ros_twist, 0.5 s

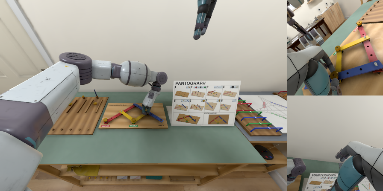R 689 -14 528, 0 0 -100, 99 -11 0, 119, tips 21 -14 152, 30 130 154, 6 130 155. L 653 165 41, 0 2 -100, 100 -9 -1, 10, tips 25 -36 134, 26 -78 136, 9 -56 78. Base. Camera 210 30 570, 72 27 -63, 35 -94 0

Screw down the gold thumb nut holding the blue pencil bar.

right_twist: {linear: {x: 0.000, y: 0.000, z: 0.000}, angular: {x: 0.00, y: 0.00, z: 0.00}}
right_gripper: {position: 0.119}
right_thumb: {thumb_x: 0.000, thumb_y: 0.000, thumb_z: 0.000}
right_index: {index_x: 0.000, index_y: 0.000, index_z: 0.000}
right_middle: {middle_x: 0.000, middle_y: 0.000, middle_z: 0.000}
left_twist: {linear: {x: 0.003, y: 0.000, z: 0.006}, angular: {x: 0.00, y: 0.02, z: 1.02}}
left_gripper: {position: 0.017}
left_thumb: {thumb_x: 0.000, thumb_y: 0.009, thumb_z: 0.001}
left_index: {index_x: -0.002, index_y: -0.009, index_z: 0.000}
left_middle: {middle_x: 0.000, middle_y: 0.000, middle_z: 0.000}
cmd_vel: {linear: {x: 0.000, y: 0.000}, angular: {z: 0.000}}
